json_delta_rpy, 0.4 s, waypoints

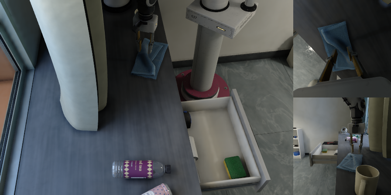R 589 -54 224, 8 -1 -100, 37 -93 4, 39. Camera 1349 604 1179, -45 -39 -80, -62 78 -3

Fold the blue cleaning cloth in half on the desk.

{"arm": {"position": {"x": -13.7, "y": -12.9, "z": -59.8}, "rotation": {"roll": 0.8, "pitch": 5.1, "yaw": 2.1}, "grip": 0.37}}
